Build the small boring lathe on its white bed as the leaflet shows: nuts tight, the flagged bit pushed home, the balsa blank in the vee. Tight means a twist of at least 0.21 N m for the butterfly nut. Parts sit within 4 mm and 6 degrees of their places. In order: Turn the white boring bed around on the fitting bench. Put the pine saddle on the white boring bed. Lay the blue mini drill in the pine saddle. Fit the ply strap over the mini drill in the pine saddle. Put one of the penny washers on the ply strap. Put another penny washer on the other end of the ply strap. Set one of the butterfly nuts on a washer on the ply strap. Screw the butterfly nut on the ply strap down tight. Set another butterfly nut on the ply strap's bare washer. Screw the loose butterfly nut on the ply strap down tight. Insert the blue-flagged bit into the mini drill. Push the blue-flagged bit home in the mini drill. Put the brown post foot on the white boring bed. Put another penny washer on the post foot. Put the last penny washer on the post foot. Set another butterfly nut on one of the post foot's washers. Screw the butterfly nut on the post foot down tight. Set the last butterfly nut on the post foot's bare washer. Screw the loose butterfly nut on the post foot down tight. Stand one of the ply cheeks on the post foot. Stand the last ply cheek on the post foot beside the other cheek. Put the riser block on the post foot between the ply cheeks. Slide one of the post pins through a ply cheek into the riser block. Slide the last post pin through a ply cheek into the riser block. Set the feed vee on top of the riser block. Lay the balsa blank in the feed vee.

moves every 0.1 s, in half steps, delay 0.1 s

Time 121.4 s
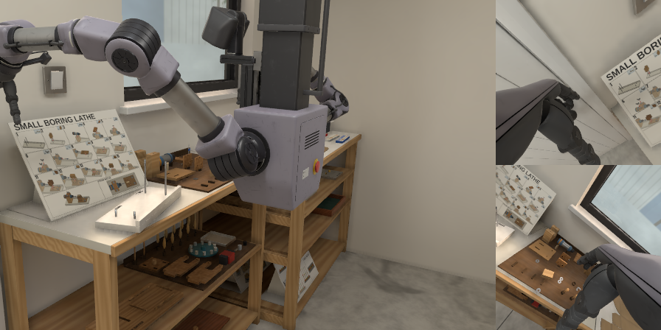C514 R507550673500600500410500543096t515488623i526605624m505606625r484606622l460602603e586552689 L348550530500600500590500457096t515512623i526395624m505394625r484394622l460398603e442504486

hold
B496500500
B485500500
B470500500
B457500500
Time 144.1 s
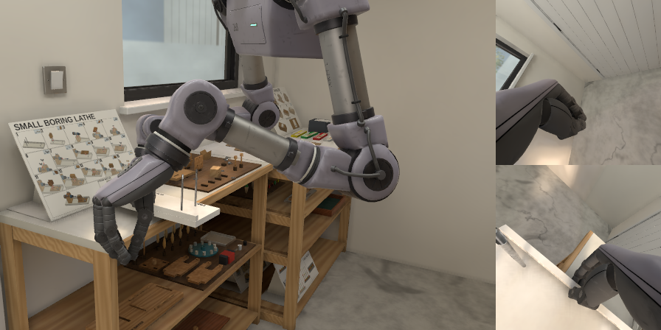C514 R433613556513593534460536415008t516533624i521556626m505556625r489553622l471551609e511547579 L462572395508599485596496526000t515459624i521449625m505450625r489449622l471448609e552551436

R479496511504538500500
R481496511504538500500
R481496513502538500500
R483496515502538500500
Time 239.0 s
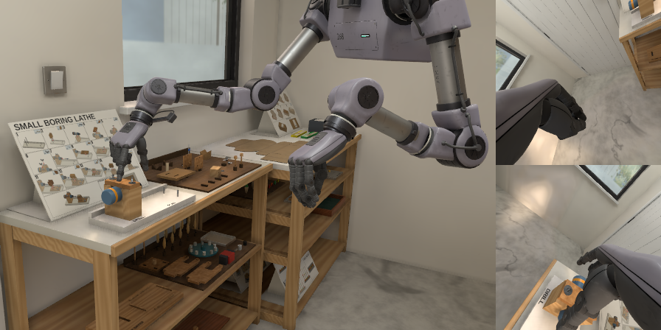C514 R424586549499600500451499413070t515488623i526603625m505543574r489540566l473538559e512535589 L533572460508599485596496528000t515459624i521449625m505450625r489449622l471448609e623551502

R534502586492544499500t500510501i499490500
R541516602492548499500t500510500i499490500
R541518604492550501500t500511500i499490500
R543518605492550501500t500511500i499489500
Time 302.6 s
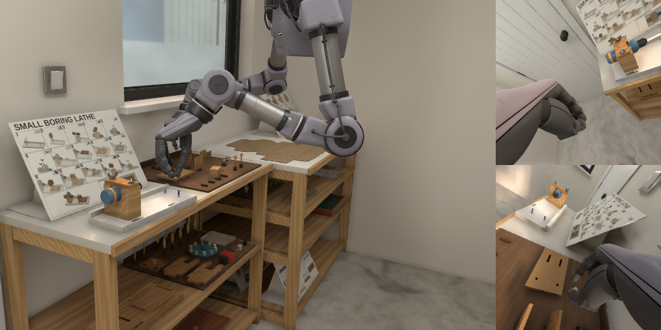C514 R435597684502600497435499424006t515531624i522562626m505544574r489540566l473538560e527531701 L461572501504599484600496501000t515459624i521449625m505450625r489449622l471448609e558551517

R499512520
R499524540502498500500
R498536562504498502500
R499546576504498502500
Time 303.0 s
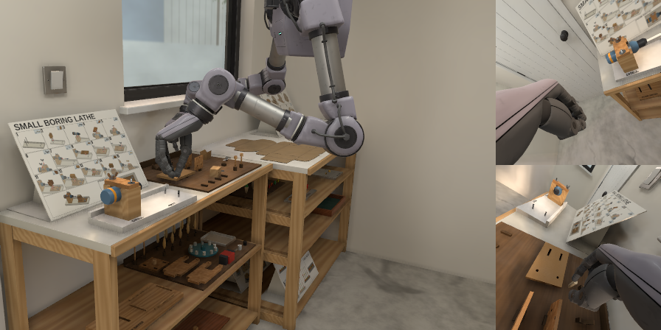C514 R435600690502600498435500424006t515531624i522562626m505544574r489540566l473538560e525531702 L461572501504599484600496501000t515459624i521449625m505450625r489449622l471448609e559551517

R499546578504498500500
R498540568504498500500
R499532554
R500524538504500502500
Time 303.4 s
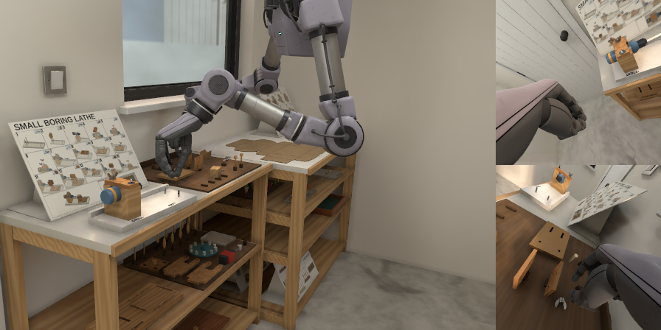C514 R435609705501600501436501423006t515531624i522562626m505544574r489540566l473538560e519531701 L461572501504599484600496501000t515459624i521449625m505450625r489449622l471448609e559551517

R499512520
hold
hold
hold
hold
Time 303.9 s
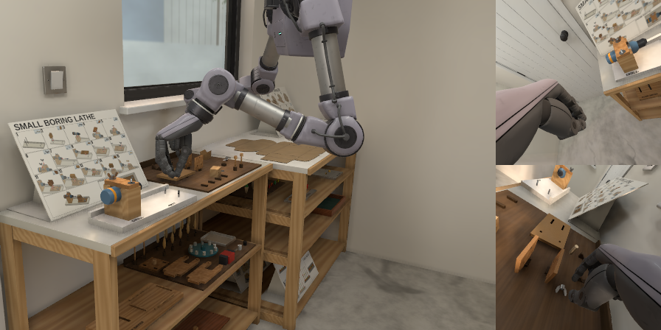C514 R435612709501600502436502423006t515531624i522562626m505544574r489540566l473538560e516531700 L461572501504599484600496501000t515459624i521449625m505450625r489449622l471448609e558551517

hold
R500500498
hold
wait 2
R506518496498498500500
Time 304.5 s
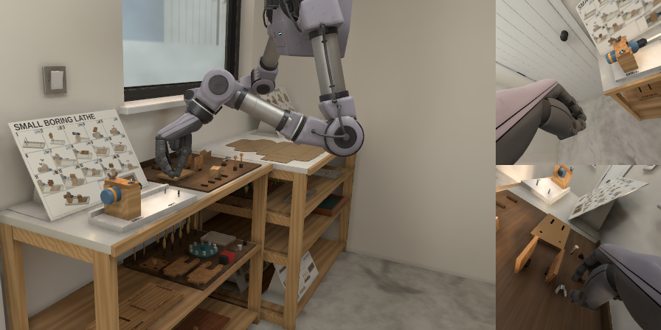C514 R435612709501600502436502423006t515531624i522562626m505544574r489540566l473538560e516531700 L461572501504599484600496501000t515459624i521449625m505450625r489449622l471448609e558551517

R513534489498496500500
R511540489498496500500
R506532496
R500520500
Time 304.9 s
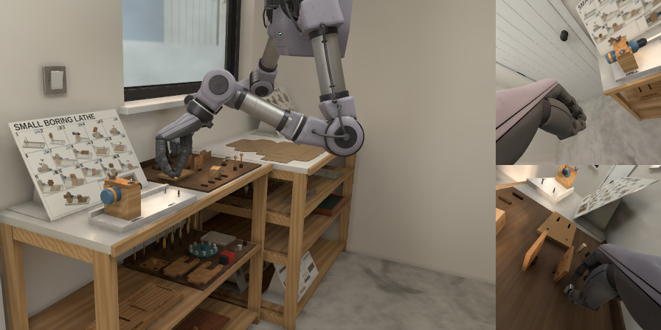C514 R437618707501600501438501421006t515531624i522562626m505544574r489540566l473538560e515533698 L461572501504599484600496501000t515459624i521449625m505450625r489449622l471448609e558551517

hold
R500500500
hold
hold
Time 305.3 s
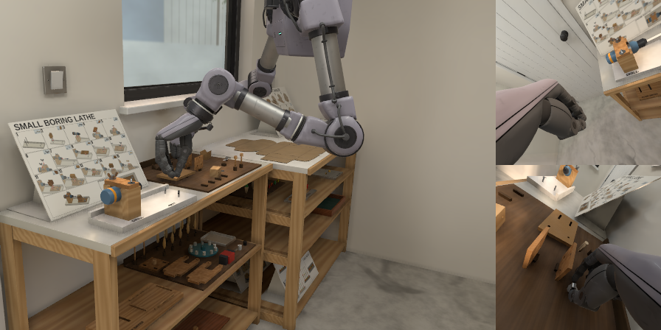C514 R437620707501600501438501421006t515531624i522562626m505544574r489540566l473538560e513534696 L461572501504599484600496501000t515459624i521449625m505450625r489449622l471448609e558551517

hold
Ri500499500
Rt500503500i500496500
Rt500504500i500494500
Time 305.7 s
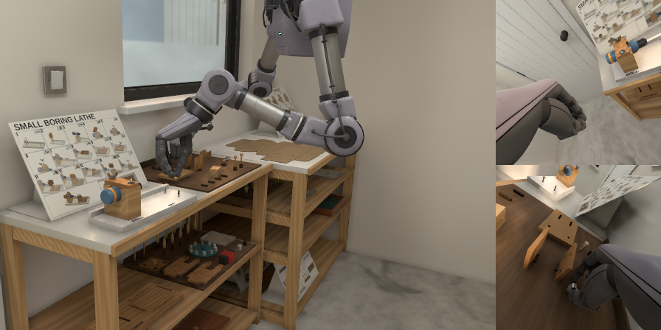C514 R437620707501600501438501421006t515531624i522561626m505544574r489540566l473538560e513534696 L461572501504599484600496501000t515459624i521449625m505450625r489449622l471448609e558551517

Rt500504500i500494500
Rt500504500i500494499
Rt500504500i500494499
Rt500499500i500498500
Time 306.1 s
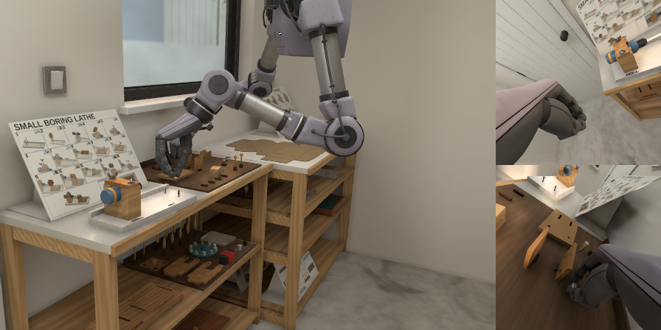C514 R437620707501600501438501421000t515535624i521555626m505544574r489540566l473538560e513534696 L461572501504599484600496501000t515459624i521449625m505450625r489449622l471448609e558551517

Rt501504498i500495498m500500499r500500499l500500499
Rt501509497i499491496m500500497r500500497l500500497
Rt501512496i499489495
Ri499491496m500500497r500500497l500500497
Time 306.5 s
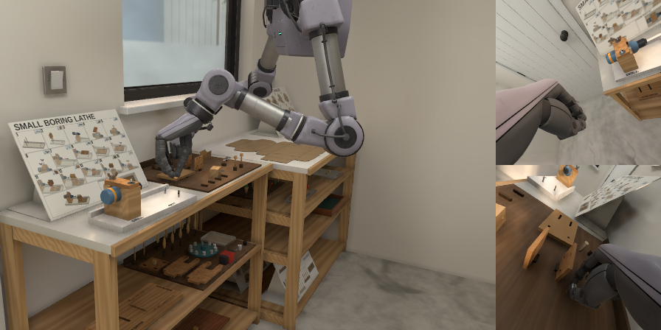C514 R437620707501600501438501421000t515535624i521553625m505544573r489540565l473538559e513534696 L461572501504599484600496501000t515459624i521449625m505450625r489449622l471448609e558551517

Rm500500497r500500497l500500498
Rt503509497i499491496m500500497l500500498
Rt504506499i500494498m500500497r500500497l500500498
Rt504503499i500497499m500500497l500500498
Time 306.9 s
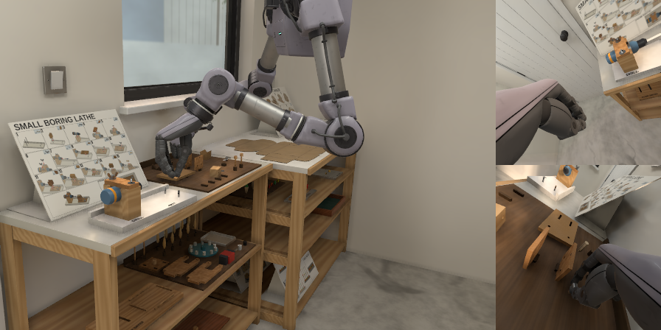C514 R437620707501600501438501421000t513537623i521552625m505544569r489540561l473538555e513534696 L461572501504599484600496501000t515459624i521449625m505450625r489449622l471448609e558551517

Rt503503499m500500497r500501498l500501498
R500498500
R500492500t501504499m500501500l500501500
R500486502
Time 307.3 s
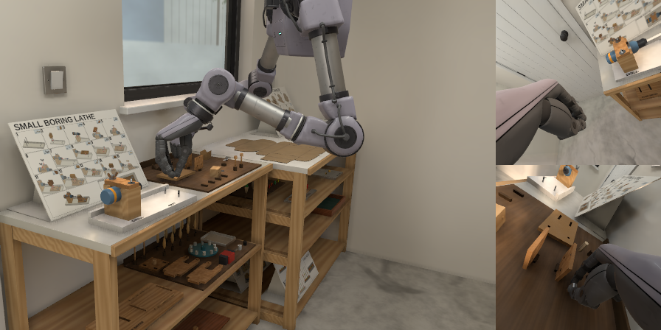C514 R437619707501600501438501421000t515536624i521553625m505544566r488541559l473539553e513534696 L461572501504599484600496501000t515459624i521449625m505450625r489449622l471448609e558551517

R500478502
R500472502506512498500
R502468500512534497500
R504468498518554497500
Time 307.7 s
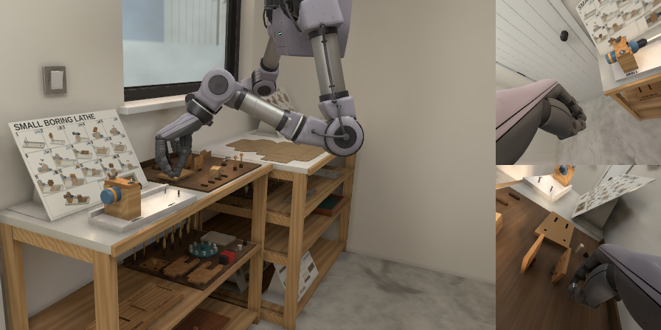C514 R437614708502600504433504426000t515536624i521553625m505545566r488541559l473539554e517532699 L461572501504599484600496501000t515459624i521449625m505450625r489449622l471448609e558551517

R504464496522564499500t501505498i500495498
R504466496524568500500t501507498i500494498m500500499r500501500l500500499
R508470495526570500500t501508498i500493497m500500498r500501499l500501499
R512476499526572500500t501508498i499492497r500501498l500501498
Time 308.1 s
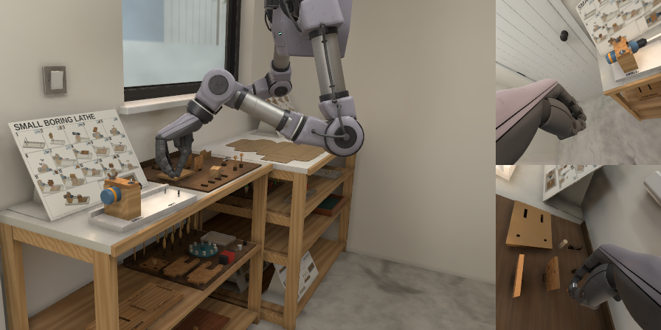C514 R438607708509598517407514465000t515537623i521553625m505545566r488542559l473539553e531533700 L461572501504599484600496501000t515459624i521449625m505450625r489449622l471448609e558551517

R514482503526572498500t501509497i499490496m500500498
R518488505528572498500t502510497r500501498
R522494505528572498500
R526502506528572496500m500500499
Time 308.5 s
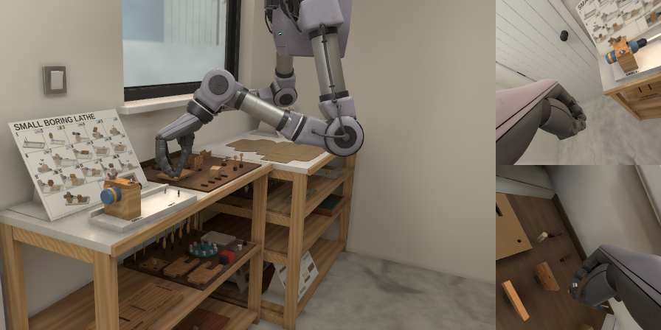C514 R442603708521594527403516518000t514538623i521553625m505545564r488543556l472540552e536541688 L461572501504599484600496501000t515459624i521449625m505450625r489449622l471448609e558551517

R531510508528572496500
R533514508526570496500
R537520510526572494500
R537522512528572494500
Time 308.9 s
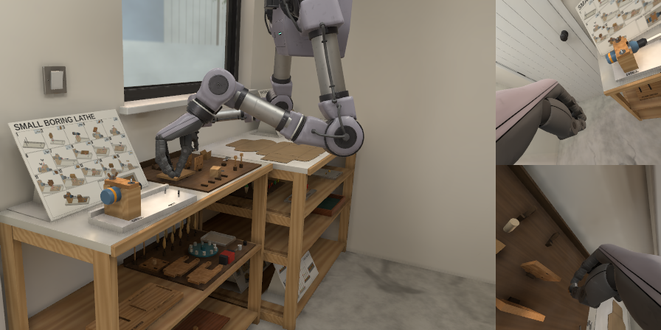C514 R449605710537589528425510566000t514538623i521553625m505545563r488543556l472540551e531549674 L461572501504599484600496501000t515459624i521449625m505450625r489449622l471448609e558551517

R541526511528572494500
R543526511526572496500
R541524513526572496500
R539524514526570494500
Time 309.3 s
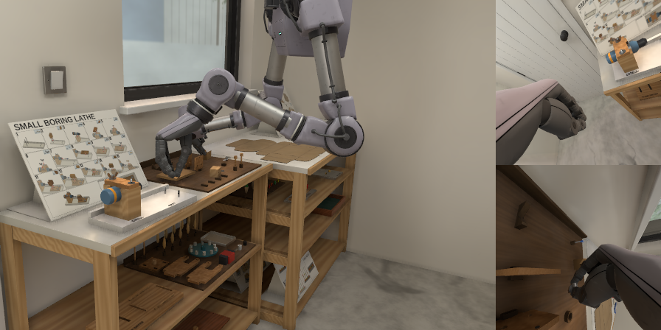C514 R458610713551583521468496595000t514538623i521553625m505545563r488543556l472540551e521551666 L461572501504599484600496501000t515459624i521449625m505450625r489449622l471448609e558551517

R535522510522562495500
R529524508516548495500
R518528505510532497500
R510522501506516498500
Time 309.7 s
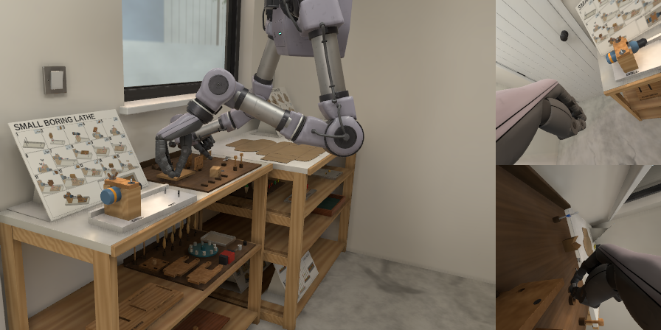C514 R465615715559580510507483598000t514538623i521553625m505545563r488543556l472540551e508550664 L461572501504599484600496501000t515459624i521449625m505450625r489449622l471448609e558551517

R504510500502506498500t503507498i499492497l500501499
R502502500t504506498i500493497
Rt503503500i499496499m500500501r500499501l500500501
Rm500500502r500499502l500499502
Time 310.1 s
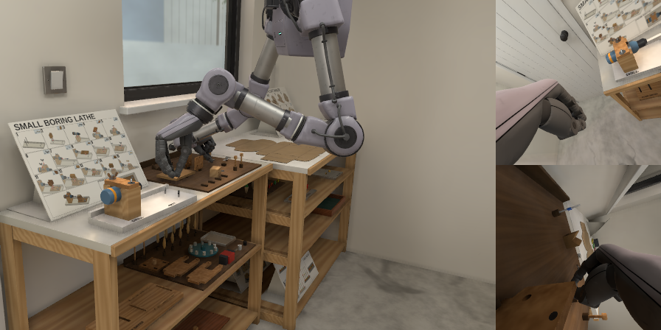C514 R466617715560579508512481598000t515537624i521553625m505545563r488543556l472541551e504549663 L461572501504599484600496501000t515459624i521449625m505450625r489449622l471448609e558551517

R500502500m500500503
R500506500r500499502
R500508500
R500510500
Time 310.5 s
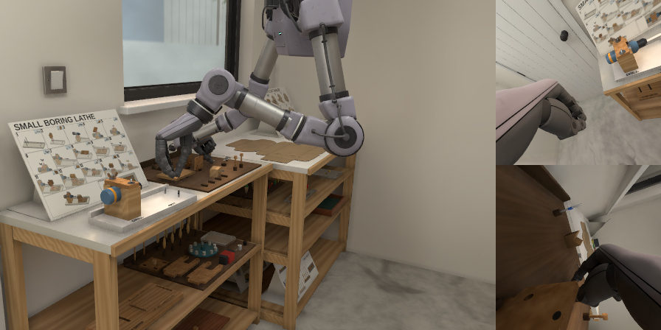C514 R466617715560579508512481598000t516536624i521553626m505545566r488542558l472540553e504549663 L461572501504599484600496501000t515459624i521449625m505450625r489449622l471448609e558551517

R500510500
R500510500t501504498m500499501r500500501l500499501
R500506500
hold
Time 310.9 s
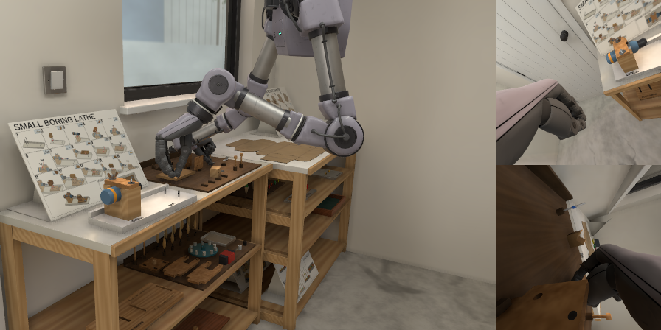C514 R466619715561579508512481598000t516536624i521553626m505544566r488541559l473539553e503548662 L461572501504599484600496501000t515459624i521449625m505450625r489449622l471448609e558551517

hold
Ri500496498
Rt500502499i500498499
Rt500500501i500501500
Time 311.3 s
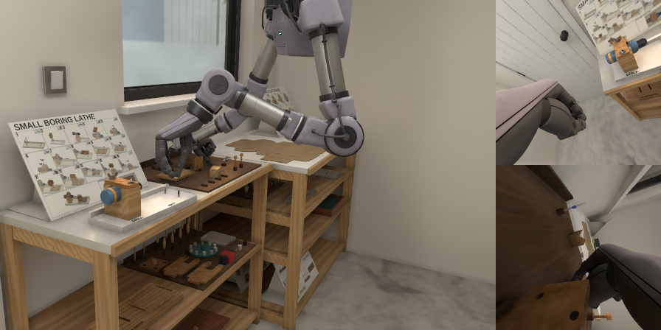C514 R466619715560579508511481598000t516536624i521553625m505544567r488541559l473539554e503548662 L461572501504599484600496501000t515459624i521449625m505450625r489449622l471448609e558551517

Rt500499500
Ri500501500
Rt500499499i500501500
Rt500498500i500502500
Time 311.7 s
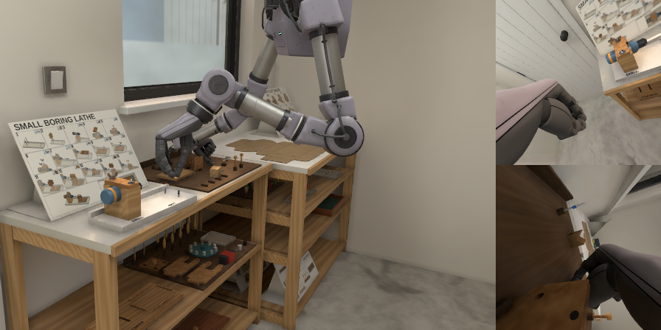C514 R466619715560579508511481598000t515535624i521555626m505544567r488541559l473539554e503548662 L461572501504599484600496501000t515459624i521449625m505450625r489449622l471448609e558551517

Rt500495500i500506500m500500501r500500501
Rt500494501i501507500m500500504r500499503l500499503
Rm500500505r500499505l500499504
Rm500500505l500499504
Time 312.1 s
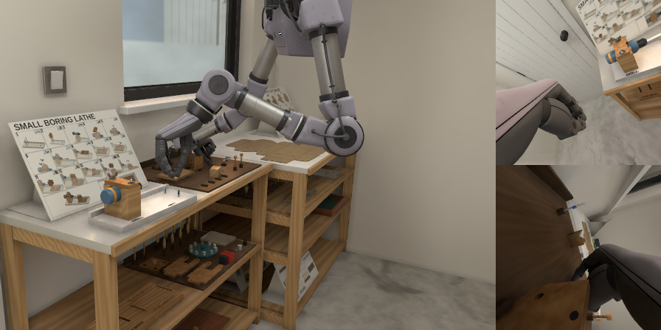C514 R466619715560579508511481598007t515530624i522561626m505543569r489541561l473538555e503548662 L461572501504599484600496501000t515459624i521449625m505450625r489449622l471448609e558551517

Rr500500503l500500503
Rm500500502
R500492500t500498500r500500501
R500476498m500500501
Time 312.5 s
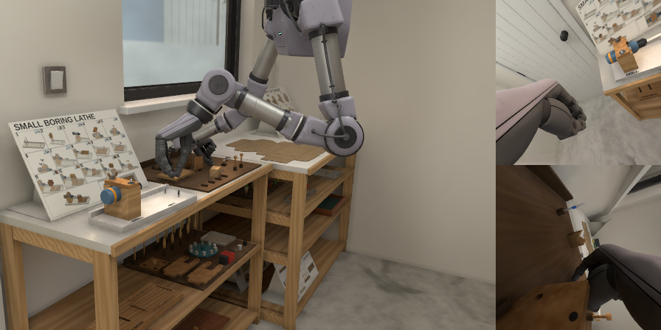C514 R466619715560579508511481598009t515529624i522563626m505543573r489540565l473538559e503548662 L461572501504599484600496501000t515459624i521449625m505450625r489449622l471448609e558551517

R500464500t501500500
R500458502t500502500
R500466502
hold
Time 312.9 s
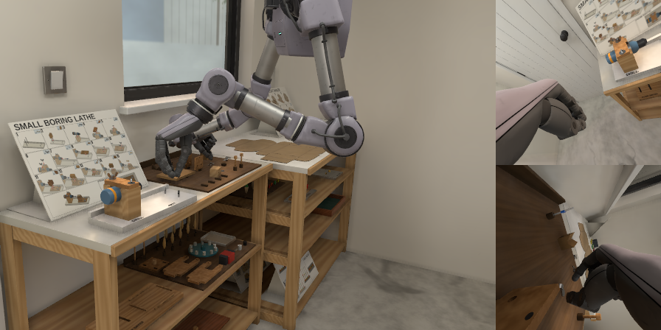C514 R465612715560580508511481598009t515529624i522563626m505543574r489540566l473538559e507549664 L461572501504599484600496501000t515459624i521449625m505450625r489449622l471448609e558551517

hold
R500502498500498500500
R502500496500486498500t500503500i500497500
R504500494500470498500t501506498i500493498
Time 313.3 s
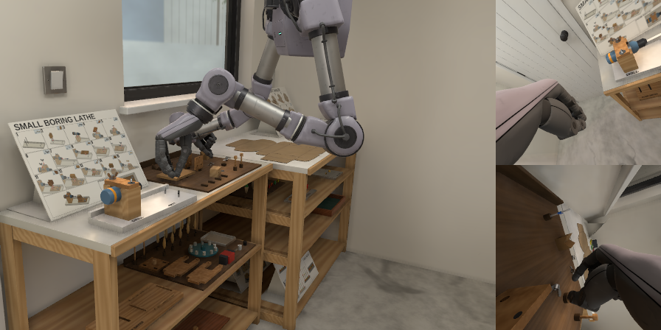C514 R465611715560579509511481598008t515530624i522563626m505543574r489540566l473538559e508549665 L461572501504599484600496501000t515459624i521449625m505450625r489449622l471448609e558551517

R505502492502452496500t500501500i500499500
R507504492502440496500t500501500i500498500
R509504489502434494500t500509498i499491497m500500498r500500499l500500499
R509502489502432494500t500499500i500501500m500500501r500500501l500500501
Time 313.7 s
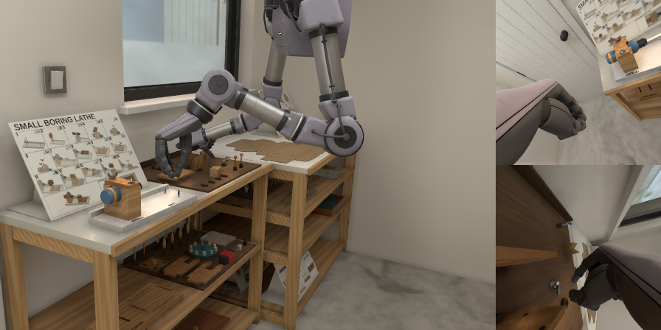C514 R466611714555577531474481595003t515533624i521559625m505543574r489540566l473538559e520552662 L461572501504599484600496501000t515459624i521449625m505450625r489449622l471448609e558551517

R509502489500430496500t500498501i500503501m500500501
R511502491500428496500l500500501
R511502491502430496500
R511502491502430496500
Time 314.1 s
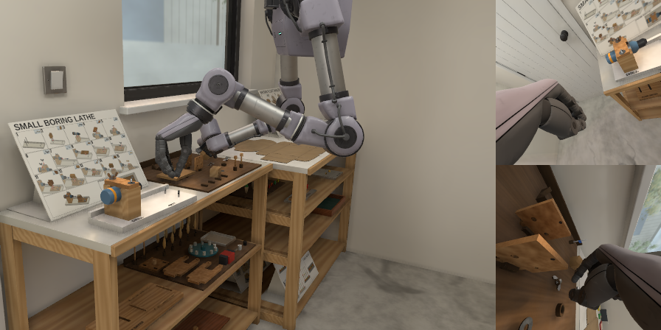C514 R468611712537575555431483570004t515533624i522559626m505543574r489540566l473538560e541551662 L461572501504599484600496501000t515459624i521449625m505450625r489449622l471448609e558551517

R512502493500430496500
R512502497500430496500
R512502497500430496500
R512502497500430496500
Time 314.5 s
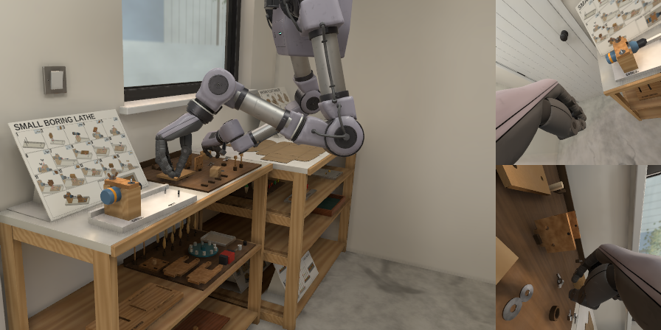C514 R469611711508573567405485527004t515533625i522559626m505543574r489540566l473538560e559544670 L461572501504599484600496501000t515459624i521449625m505450625r489449622l471448609e558551517

R510500497500438496500
R508500497498446496500
R506502498498458496500
R506504502498470496500
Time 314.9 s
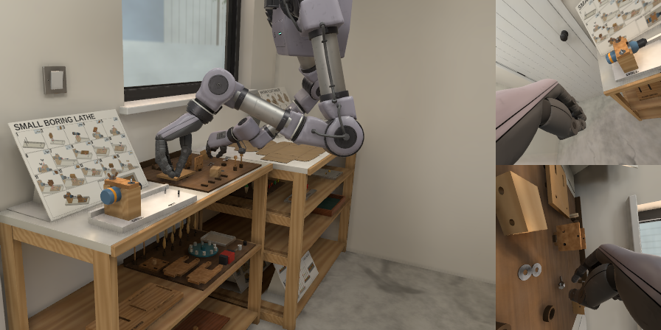C514 R469611710484573566401488489004t515533625i522559626m505543574r489540566l473538560e567532685 L461572501504599484600496501000t515459624i521449625m505450625r489449622l471448609e558551517

R502502500498484498500
hold
hold
hold
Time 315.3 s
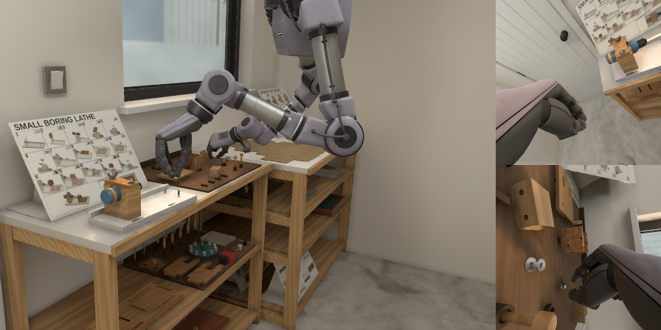C514 R470612710477574563403490476004t515533625i522559626m505543574r489540566l473538560e567528691 L461572501504599484600496501000t515459624i521449625m505450625r489449622l471448609e558551517

R498520504500498498500
R495538508502496496500
R493538512502496498500
R493528514
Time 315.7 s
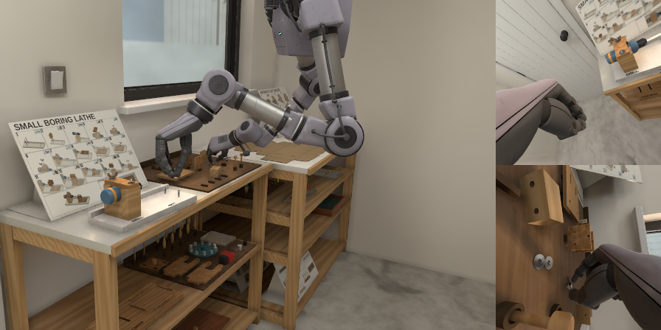C514 R469617711477574563404492474004t515533625i522559626m505543574r489540566l473538560e565530690 L461572501504599484600496501000t515459624i521449625m505450625r489449622l471448609e558551517

R495516512
R498506504
hold
Ri500501500
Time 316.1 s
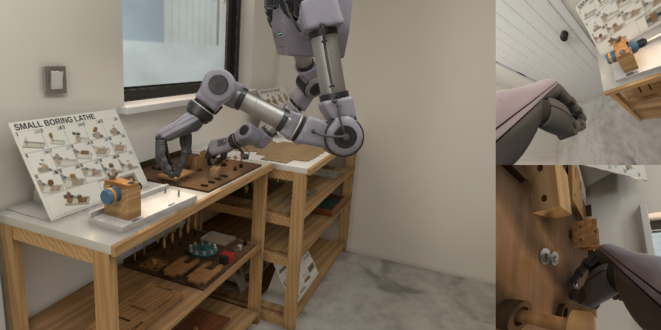C514 R468620713476574563404491474004t515533625i522559626m505543574r489540566l473538560e562531691 L461572501504599484600496501000t515459624i521449625m505450625r489449622l471448609e558551517

Rt500503500i500498500
Rt500506500i500495500
hold
Rt500506500i499494500
Rt500501500
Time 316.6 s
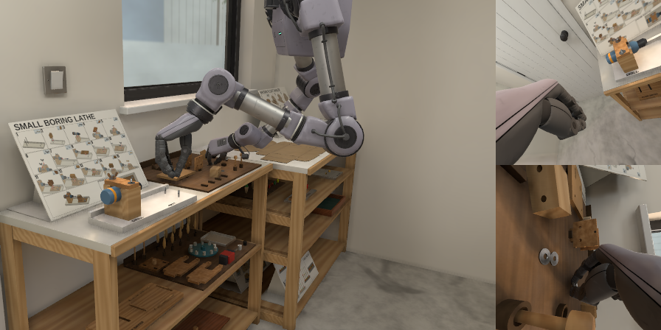C514 R468619713476574563404491474000t515537625i521557626m505543574r489540566l473538560e562531691 L461572501504599484600496501000t515459624i521449625m505450625r489449622l471448609e558551517

Rt501506498i500492497m500500499r500500499l500500499
Rt502512495i499487494m500500497r500500497l500500497
R500502500t502517493i499484492
Rt502514495i499488495m500500497r500500497
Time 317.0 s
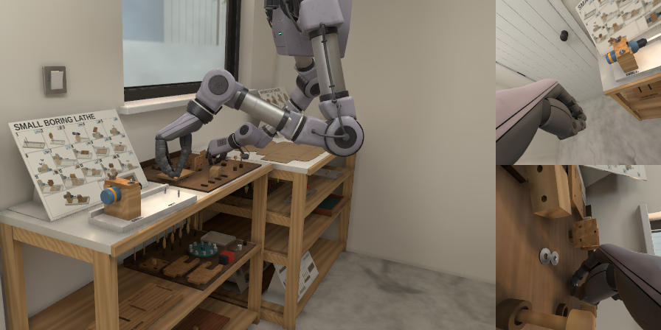C514 R468620713476574563404491474000t514538624i521554626m505544573r489540565l473538558e562531691 L461572501504599484600496501000t515459624i521449625m505450625r489449622l471448609e558551517

Rt503508497i499493497m500500497r500500497l500500498
Rt504506498i499494498m500500497l500500498
Rt504508498i499493497m500500497r500500497l500500498
Rt503507498i499494498m500500497r500500497l500500498
